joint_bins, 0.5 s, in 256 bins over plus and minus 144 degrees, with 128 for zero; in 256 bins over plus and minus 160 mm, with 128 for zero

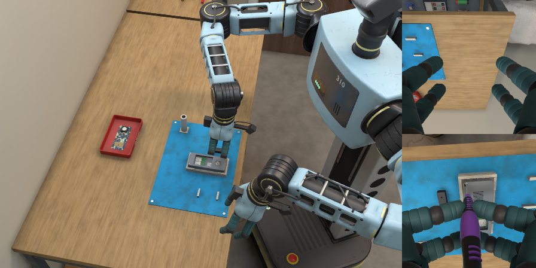R joints 84 28 -88 109 -97 89 -157, 411 -37 78, 4 3 -100, 52 85 4, 3, tips 18 -10 107, 19 9 108, -19 5 109, -19 -5 109. L joints 124 67 -116 118 97 -70 -70, 478 233 178, 31 -17 -94, 49 87 0, 58, tips 19 37 131, 19 -36 131, -19 -37 131, -19 36 131. Torso joints 653. Base. Camera 707 680 1135, -19 -59 -79, -95 31 0

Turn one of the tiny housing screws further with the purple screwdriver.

128 128 128 128 128 128 128 0 128 128 128 128 128 128 128 128 128 128 128 128 128 128 128 128 128 128 128 132 128 128 128 128 128 128 128 128 128 128 128 128 128 128 128 128
